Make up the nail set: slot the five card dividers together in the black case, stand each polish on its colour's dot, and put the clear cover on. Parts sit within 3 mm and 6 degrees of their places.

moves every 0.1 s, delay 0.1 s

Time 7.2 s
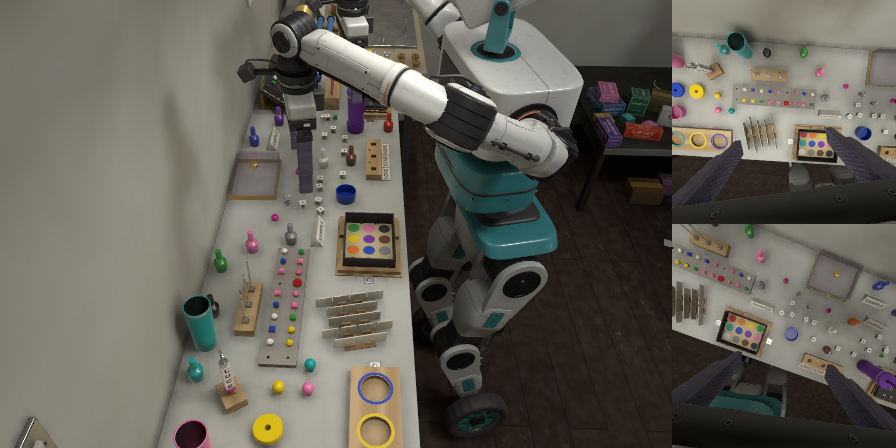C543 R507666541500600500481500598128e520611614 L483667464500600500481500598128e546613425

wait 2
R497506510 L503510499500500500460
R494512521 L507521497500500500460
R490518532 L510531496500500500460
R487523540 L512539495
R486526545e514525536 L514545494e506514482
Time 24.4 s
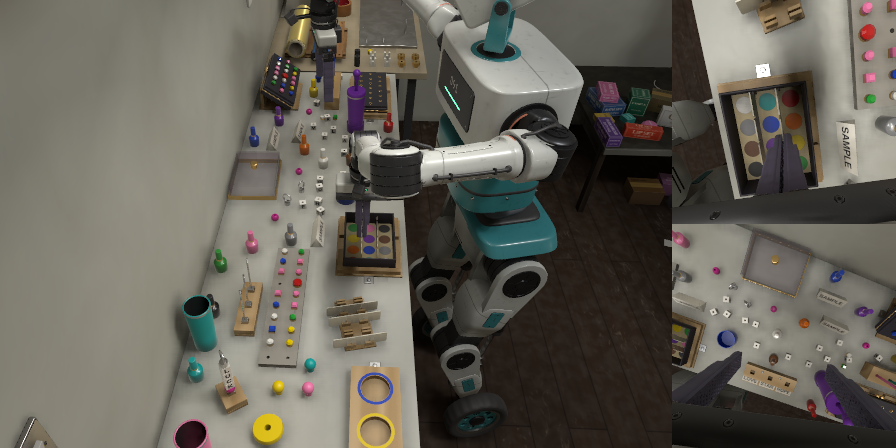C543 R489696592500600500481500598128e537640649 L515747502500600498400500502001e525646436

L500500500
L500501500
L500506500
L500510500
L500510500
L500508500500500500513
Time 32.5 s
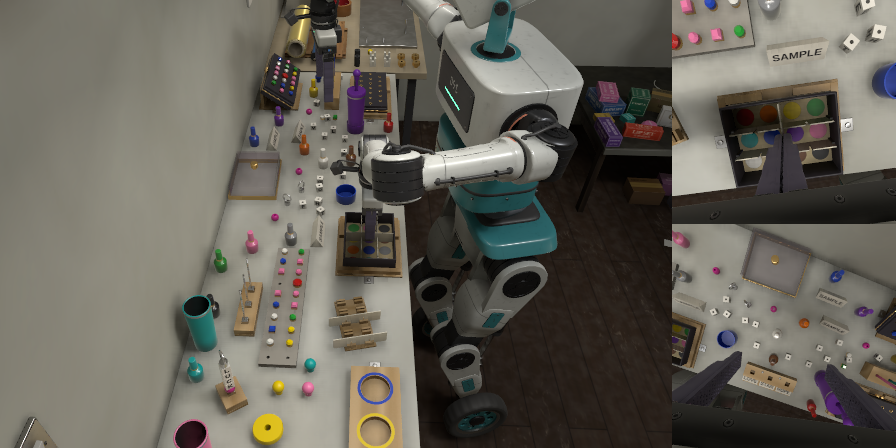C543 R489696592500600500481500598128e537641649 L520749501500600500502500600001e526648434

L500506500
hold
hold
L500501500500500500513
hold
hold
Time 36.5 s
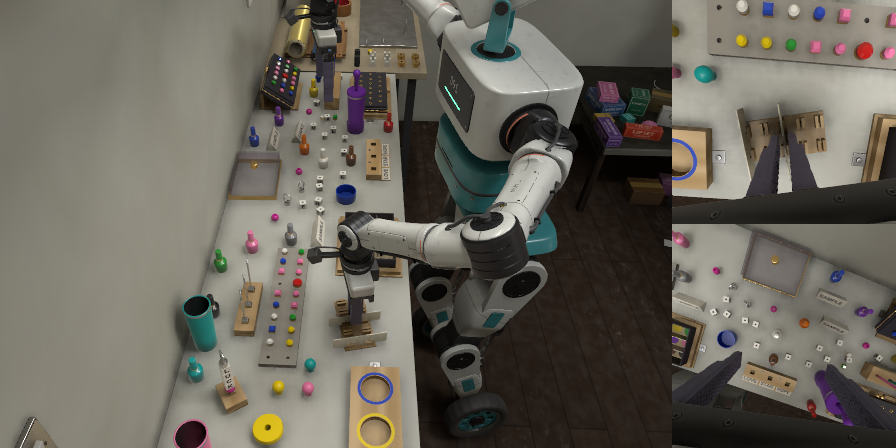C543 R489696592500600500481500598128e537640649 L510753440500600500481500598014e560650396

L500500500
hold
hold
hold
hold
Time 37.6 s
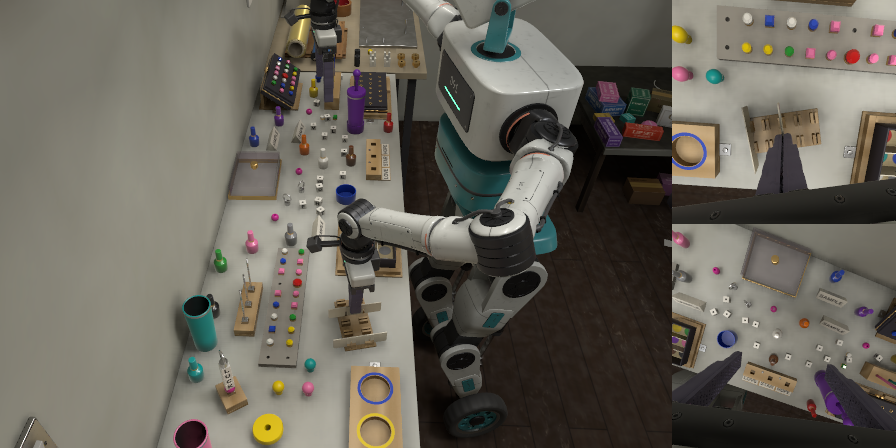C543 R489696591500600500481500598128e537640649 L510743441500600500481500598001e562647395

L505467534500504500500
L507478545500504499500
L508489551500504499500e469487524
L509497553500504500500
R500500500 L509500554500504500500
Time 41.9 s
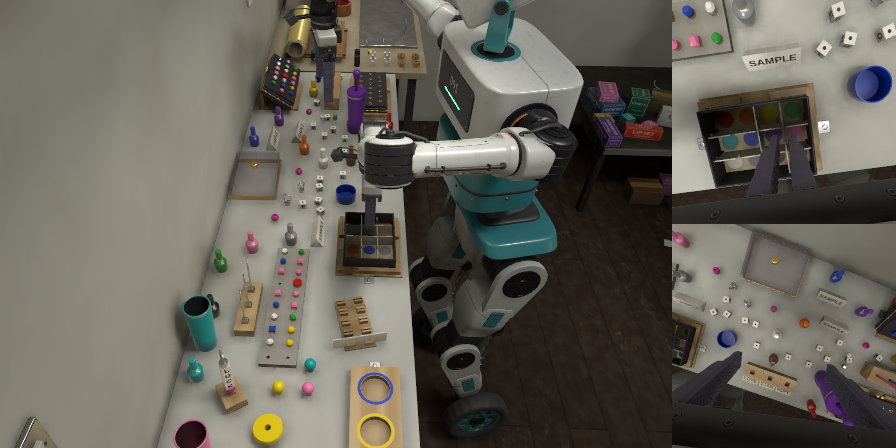C543 R489696592500600500481500598128e537640649 L520745510500600500502500600014e523646443

L496474462500496500500
L496486452500496499500
L495495447499496499500
L494499446499497500500
L494500446500497500500
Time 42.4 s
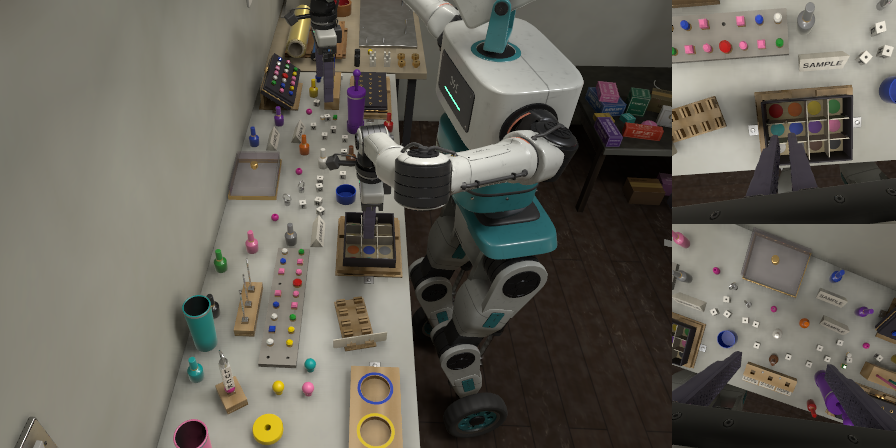C543 R489696591500600500481500598128e537640649 L518735487500600500495500600014e534639422

L495500445500496500500e536500461
L495500445499496500500e536500467
L494500446499497500500e537503469
L494500446499497500500e536504474
L495501446499496500500
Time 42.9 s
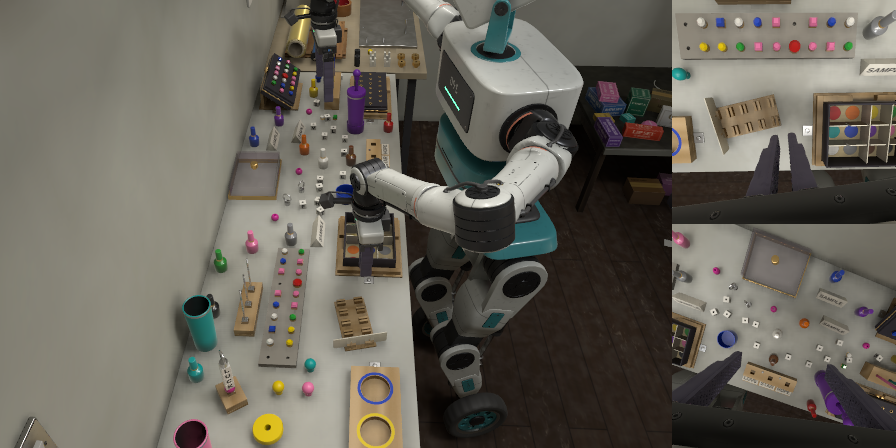C543 R489696592500600500481500598128e537641649 L515735457500600501489499599014e555640401

L494502446499496500500
L494504448499496500500
L496512456499497500500e520514490
L497519467499497500500e511516494
L497520480
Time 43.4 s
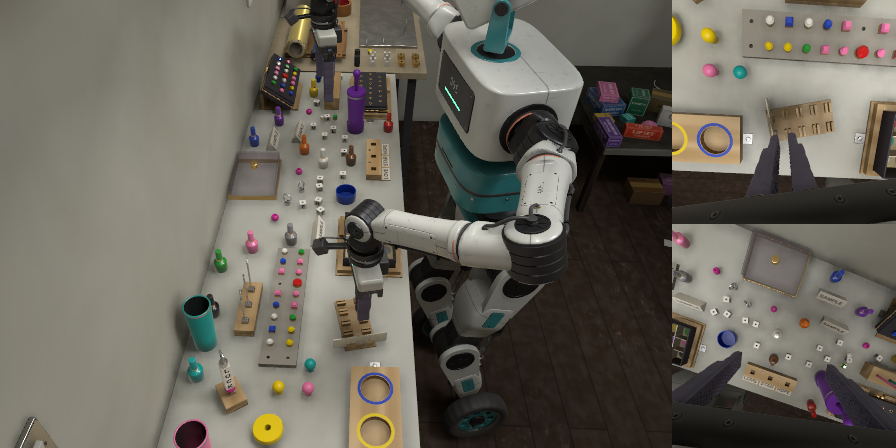C543 R489696591500600500481500598128e537641649 L513740428500600500482500598014e573648391

L498518491
L500511497499499500500
hold
hold
hold
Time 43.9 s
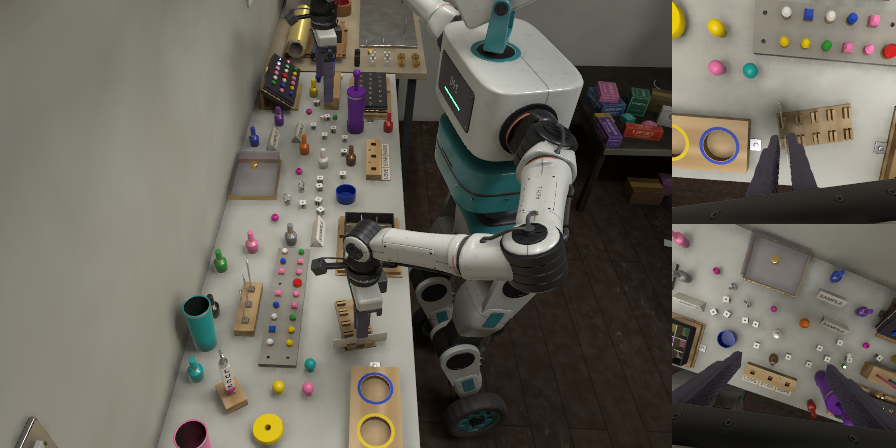C543 R489696592500600500481500598128e537641649 L513745426500600500480500598014e573649391

hold
L500509500
L500518500
L500519500
L500514500
L500508500
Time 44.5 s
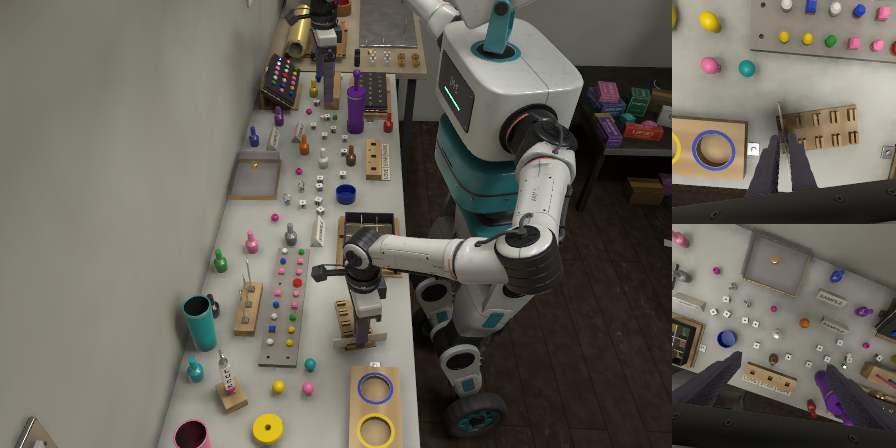C543 R489696591500600500481500598128e537641649 L513751426500600500480500598014e571651391

hold
hold
L500500500500500500486
hold
hold
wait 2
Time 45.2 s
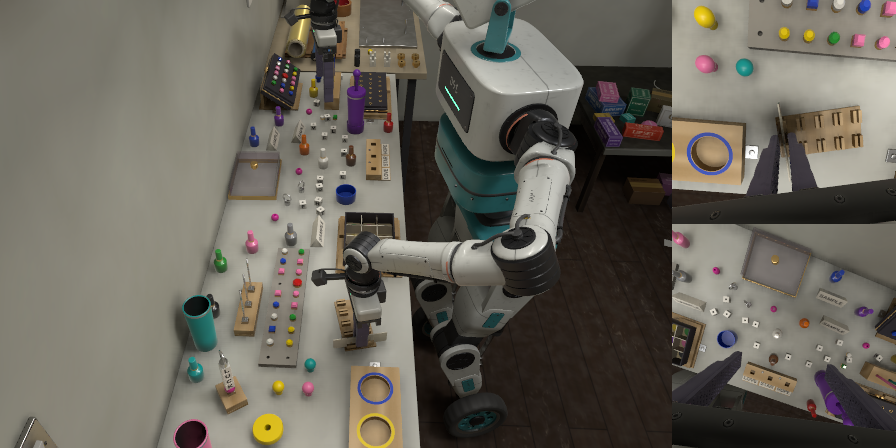C543 R489696592500600500481500598128e537641649 L513753426500600500480500598001e571652391

hold
hold
hold
L500492500
L500483501
L500474502500501500500
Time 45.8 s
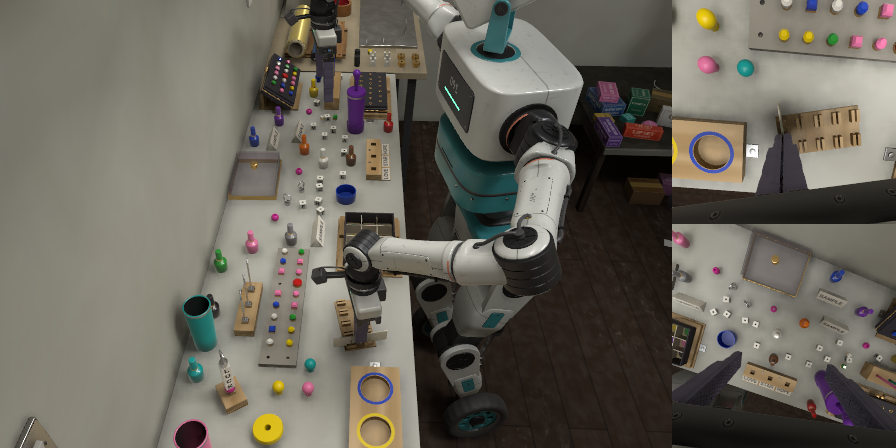C543 R489696591500600500481500598128e537641649 L513749426500600500480500598001e572651391

L500467505500502500500
L502464516500503500500e503486500
L504467529500504500500e492485505
L505477540500504499500e483487508
L505487548500504499500e474490512
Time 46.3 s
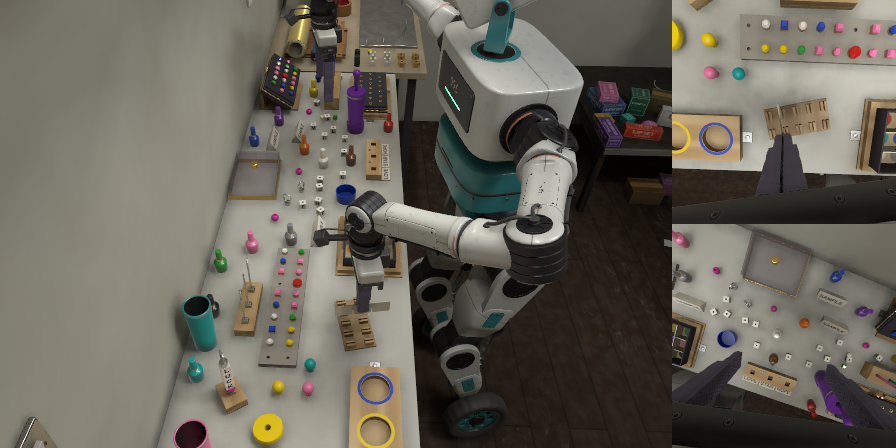C543 R489696592500600500481500598128e537641649 L514732438500600500486500599001e570644392

L506494551500504500500e469491516
L506498552501504500500e467493519
L506501551501504500500e466494522
L506501551501504500500e464494528
L506500551501505500500
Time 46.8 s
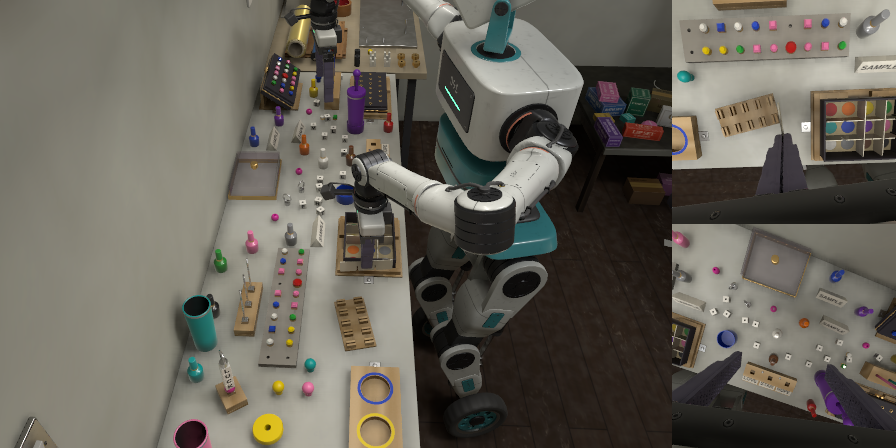C543 R489696591500600500481500598128e537641649 L517731466500600499494501600001e551640404

L506500550501505500500
L506503546501504500500
L505508540501503500500
L503514529501502500500
L502519518501502500500
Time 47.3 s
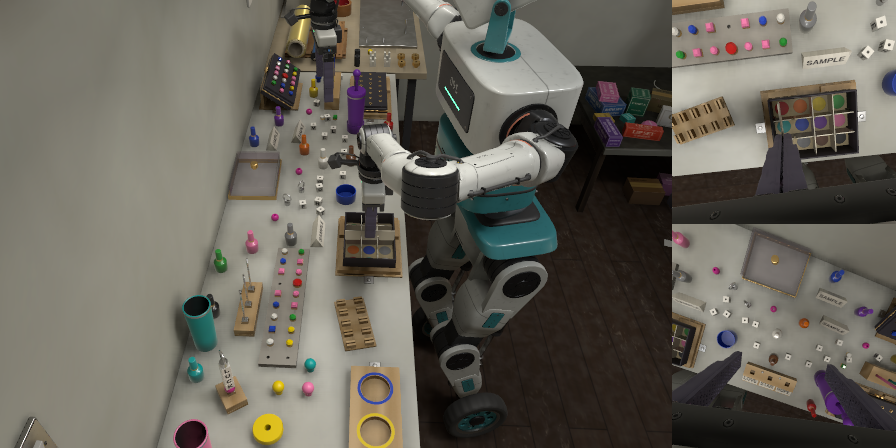C543 R489696592500600500481500598128e537641649 L519734489500600500501500600001e535642420

L501519508500502500500e492506509
L500514502
L500507500
hold
hold
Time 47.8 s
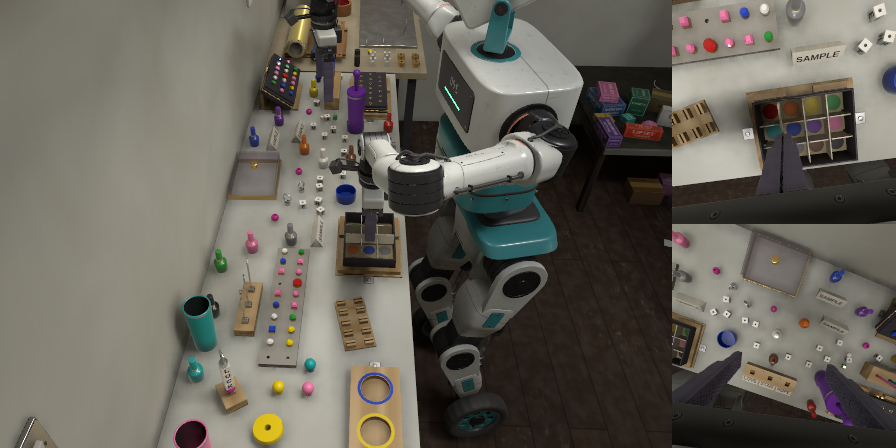C543 R489696592500600500481500598128e537641649 L519741491500600500502500600001e532644423

hold
L500504500
L500507500
L500509499
L500510499
L500511500
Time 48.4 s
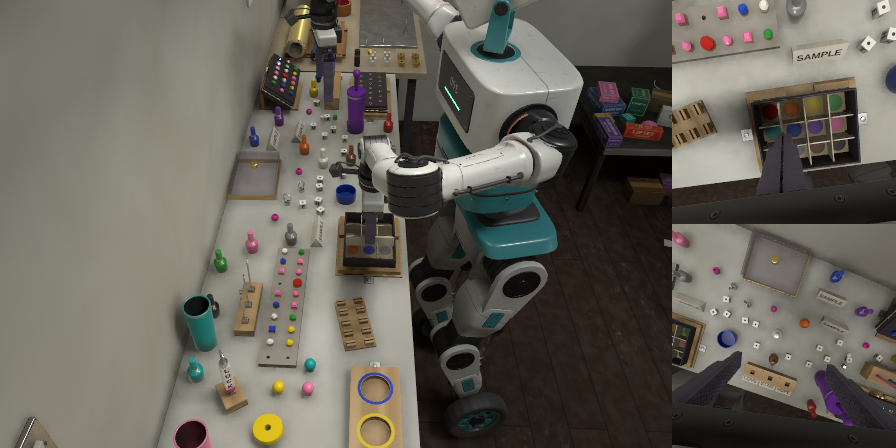C543 R489696592500600500481500598128e537641649 L520743491500600500502500600001e532646424

L500511500
L500511500
L500511500
L500511500
L500509500
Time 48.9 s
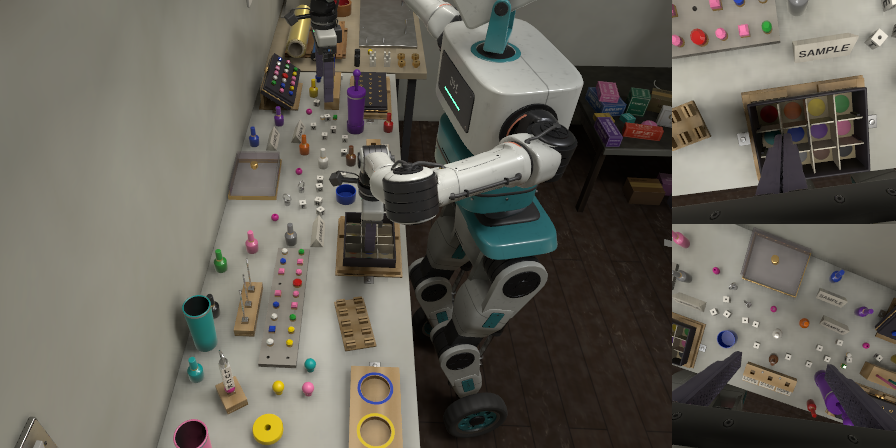C543 R489696592500600500481500598128e537641649 L520749491500600500502500600001e531650424

L500505500
L500502500
hold
hold
L500501500500500500513
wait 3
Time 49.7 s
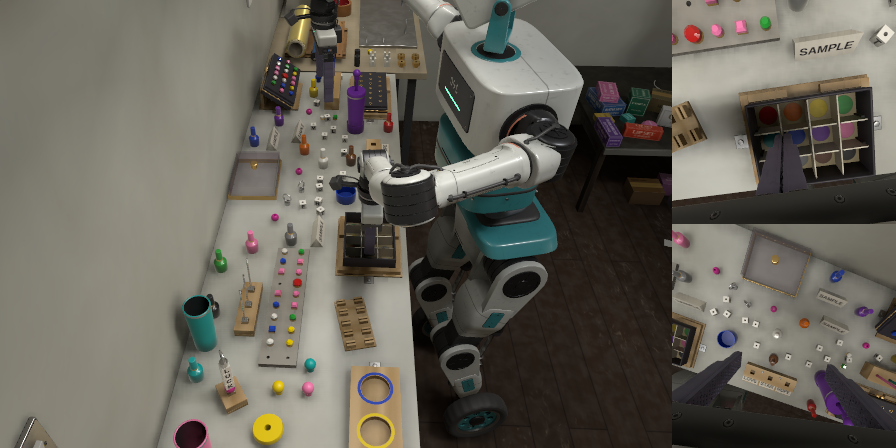C543 R489696592500600500481500598128e537641649 L520752491500600500502500600001e530651425

hold
hold
hold
hold
L500488500
L499475499500499501500
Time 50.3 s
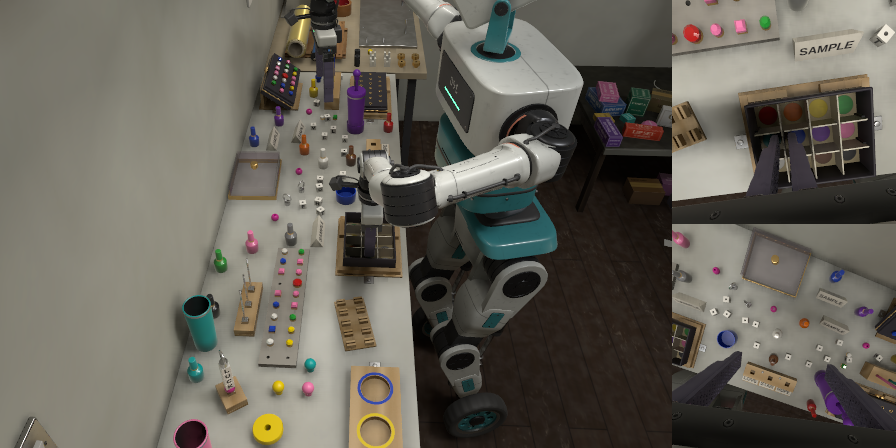C543 R489696592500600500481500598128e537641649 L520752491500600500502500600014e530651425

L494462496500496505500
L488455492500492509500
L478457483500490511500e518471482
L469464474499490512500e521476479
L462473467499490512500e521485480
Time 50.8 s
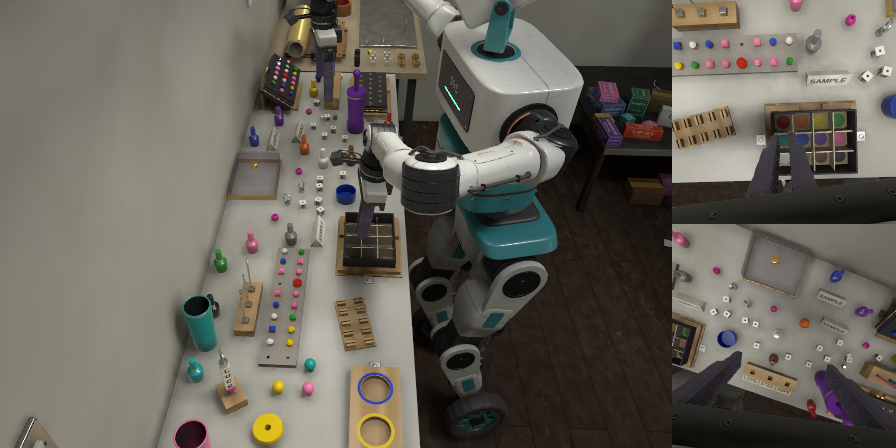C543 R489696592500600500481500598128e537640649 L512730485486599499490500600014e537639419

L458482464498490512510
L457490461497490512500
L457495461497490512500
L456497461497490512500
L456498460496490512500
